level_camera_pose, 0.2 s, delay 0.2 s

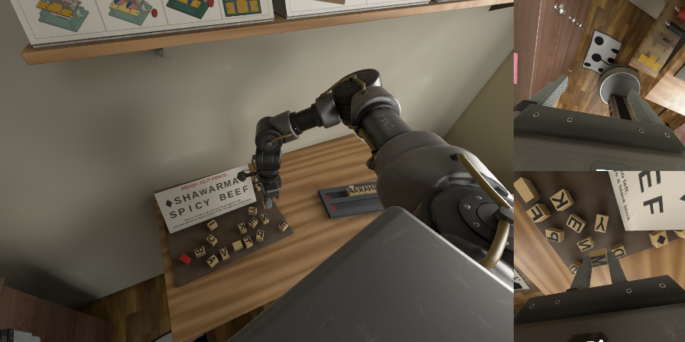R 37 659 460, 1 100 -7, -25 7 97, 29. L -483 538 9, 0 100 0, 82 0 57, 110. Base. Head -35 47. Camera 742, 0 73 68, 100 0 0
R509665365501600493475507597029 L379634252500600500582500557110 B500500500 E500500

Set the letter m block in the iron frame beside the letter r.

R539665373502600491478509597021
